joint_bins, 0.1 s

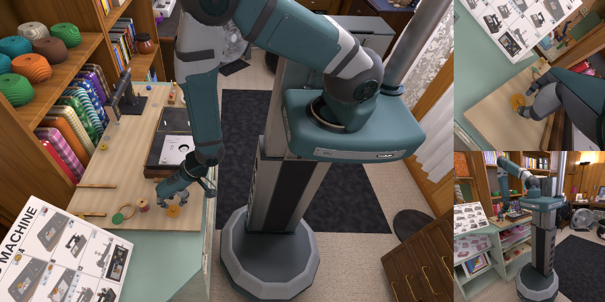R joints 78 54 130 -43 1, 171 -414 930, 0 -2 -100, 19 -98 2, 17, tips 15 24 124, 16 69 126, 6 44 74. Torso joints 838. Base. Camera 545 -262 1606, -66 1 -75, -2 100 2

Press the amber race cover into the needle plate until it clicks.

128 128 128 128 128 46 128 128 128 128 128 128 128 128 128 128 128 128 128
